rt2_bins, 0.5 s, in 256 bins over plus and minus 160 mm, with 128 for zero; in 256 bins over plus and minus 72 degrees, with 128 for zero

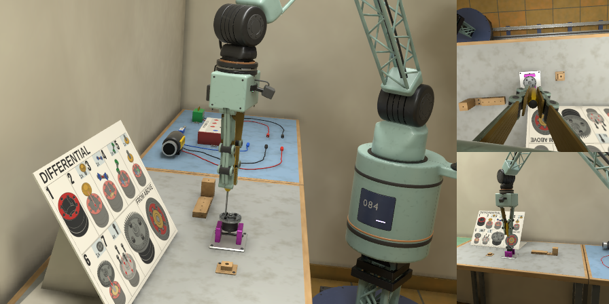R 871 -34 168, 0 0 -100, 92 40 0, 21. Base. Camera 1839 758 584, -74 -61 -28, -65 76 7

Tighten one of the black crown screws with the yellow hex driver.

0 128 128 124 128 128 168 255 128 128 128
